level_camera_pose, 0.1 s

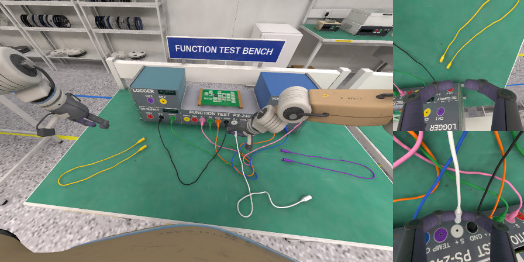R 181 488 391, -19 87 45, -96 -26 9, 7, tips 0 -12 130, 0 11 130. L -335 341 305, 6 96 29, -98 0 20, 19, tips 0 18 130, 0 -17 130. Base. Camera 1383, 0 77 64, 100 0 0
R545622348481587545404474509007t500500500i500500500 L416585326506596529402500520019t500500500i500500500 B500500500

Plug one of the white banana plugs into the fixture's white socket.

R546621352481587546404475508000t500507496i500486491 L416585326506596528402500520019
